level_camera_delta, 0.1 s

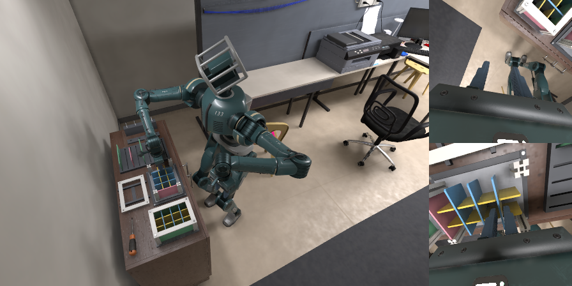R -324 1066 827, 0 100 0, -38 0 92, 14. L 28 897 557, 0 100 0, -67 0 75, 44. Base. Camera 1975, 0 72 69, 100 1 0

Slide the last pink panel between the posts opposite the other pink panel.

R486484509500488500500 L500500500500500500500 B500500500
